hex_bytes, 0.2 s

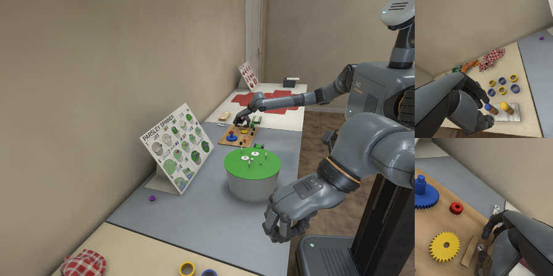R 181 647 1340, 0 100 -1, -90 0 43, 11, tips 18 27 107, 26 66 109, 6 44 75, -13 40 67. L 130 373 301, 1 100 1, 99 -1 12, 23, tips 16 -27 124, 25 -67 125, 6 -67 125, -13 -40 66. Base. Camera 662, -4 47 88, 100 7 0

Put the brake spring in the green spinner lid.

7FA80785A800800800E15800800800800800800800800800800800800800800800800800800C1C800800800800800800800800800800800800800800800
